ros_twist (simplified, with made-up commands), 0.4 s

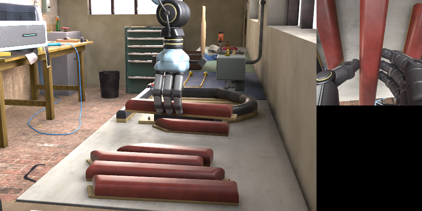R 566 314 117, 0 -3 -100, 9 -100 3, 40, tips 0 -32 174, 30 32 178, 0 31 177, -30 31 177. Camera 1006 -845 394, -38 90 -22, 92 39 0

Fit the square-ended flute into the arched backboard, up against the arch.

twist: {linear: {x: -0.048, y: 0.238, z: 0.017}, angular: {x: -0.02, y: -0.01, z: 0.08}}
gripper: {position: 0.025}
thumb: {thumb_x: 0.000, thumb_y: 0.000, thumb_z: 0.000}
index: {index_x: 0.000, index_y: 0.000, index_z: 0.000}
middle: {middle_x: 0.000, middle_y: 0.000, middle_z: 0.000}
ring: {ring_x: 0.000, ring_y: 0.000, ring_z: 0.000}
